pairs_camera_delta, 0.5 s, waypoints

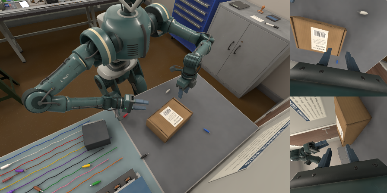R 0 49 845, 97 10 23, -25 60 76, 45. L 208 -16 834, 0 67 74, 72 -51 47, 45. Base. Camera 813, 9 -60 -79

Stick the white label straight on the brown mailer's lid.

R: position x=-7 y=+0 z=-11 rotation rx=+0.2 ry=+0.1 rz=-0.3 | L: position x=+15 y=-9 z=-2 rotation rx=+0.0 ry=+0.2 rz=-0.2 | base forward=+0 left=+0 turn_left=+0.0
